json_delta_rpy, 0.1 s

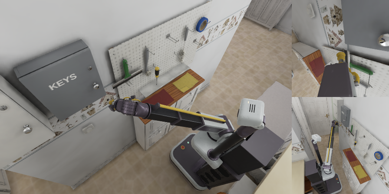R 530 631 535, 79 14 -60, 59 11 80, 40. Camera 28 780 1302, 44 -35 -83, -63 -78 0

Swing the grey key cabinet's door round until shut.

{"done": true}
